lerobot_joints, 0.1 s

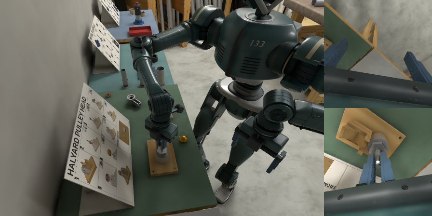R joints 87 14 -94 81 -92 85 -125, 486 -16 126, -1 0 -100, -21 98 0, 11. L joints 92 66 -84 128 -84 96 -118, 350 248 214, -1 -1 -100, 0 100 -1, 110. Torso joints 409. Base. Camera 773 333 746, -46 -55 -69, -75 66 -2
{"right_j1.pos": 86.6, "right_j2.pos": 13.8, "right_j3.pos": -94.4, "right_j4.pos": 80.9, "right_j5.pos": -92.1, "right_j6.pos": 84.5, "right_j7.pos": -124.7, "right_grip.pos": 10, "left_j1.pos": 91.7, "left_j2.pos": 65.9, "left_j3.pos": -83.9, "left_j4.pos": 127.7, "left_j5.pos": -84.2, "left_j6.pos": 95.5, "left_j7.pos": -117.9, "left_grip.pos": 100, "t1.pos": 409.3, "forward.pos": 0.0, "left.pos": 0.0, "turn_left.pos": 0.0}

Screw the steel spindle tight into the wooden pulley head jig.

{"right_j1.pos": 86.3, "right_j2.pos": 13.4, "right_j3.pos": -94.2, "right_j4.pos": 80.6, "right_j5.pos": -92.7, "right_j6.pos": 84.9, "right_j7.pos": -96.7, "right_grip.pos": 0, "left_j1.pos": 91.7, "left_j2.pos": 65.9, "left_j3.pos": -83.9, "left_j4.pos": 127.6, "left_j5.pos": -84.2, "left_j6.pos": 95.5, "left_j7.pos": -118.0, "left_grip.pos": 100, "t1.pos": 409.3, "forward.pos": -0.1, "left.pos": 0.2, "turn_left.pos": 0.0}
